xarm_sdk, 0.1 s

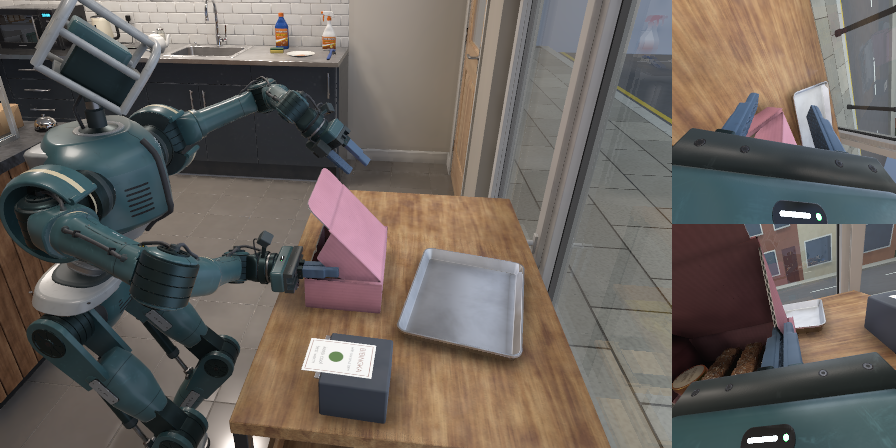R 549 -92 93, 100 2 4, 2 -100 0, 2. L 557 207 211, 71 12 -69, 63 -55 55, 66. Base. Camera 681 -919 662, -13 87 -48, 99 15 0
right.set_servo_cartesian([548.5, -91.8, 93.3, 5.3, -87.9, 176.0])
right.set_gripper_position(18)
left.set_servo_cartesian([557.4, 206.6, 210.5, 141.4, -27.6, 69.1])
left.set_gripper_position(508)
base.move(0.0, 0.0, 0.0)

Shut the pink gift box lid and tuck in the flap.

right.set_servo_cartesian([548.4, -91.1, 93.0, 1.3, -88.1, 180.3])
right.set_gripper_position(0)
left.set_servo_cartesian([568.2, 177.8, 225.5, 145.5, -20.0, 71.9])
base.move(0.1, 0.0, 0.0)
